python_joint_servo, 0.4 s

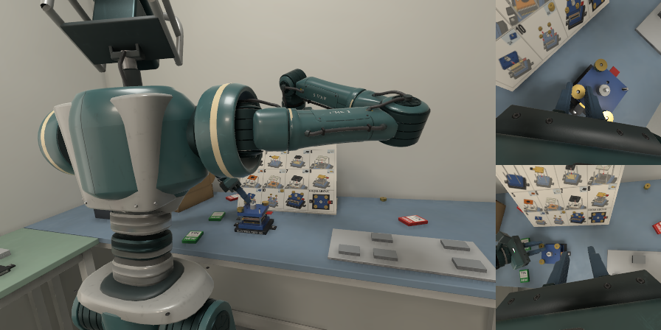R joints 82 70 -58 129 -96 91 45, 421 -258 306, 46 11 -88, 21 -98 -1, 36. L joints 41 13 -54 103 -138 80 4, 451 -61 96, 27 -49 -83, -86 -51 1, 23. Torso joints 490. Base. Camera -408 -415 419, 91 36 -20, 35 -93 -8
right.servo_j([1.430, 1.220, -1.006, 2.248, -1.681, 1.587, 0.783])
right.gripper.move(0.036)
left.servo_j([0.709, 0.234, -0.944, 1.803, -2.412, 1.393, 0.073])
left.gripper.move(0.023)
torso.move(0.490)
base.move(0.000, 0.000, 0.000)

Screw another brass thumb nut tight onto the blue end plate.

right.servo_j([1.429, 1.220, -1.006, 2.247, -1.681, 1.587, 0.782])
left.servo_j([0.702, 0.237, -0.949, 1.797, -2.416, 1.380, 0.068])
left.gripper.move(0.015)
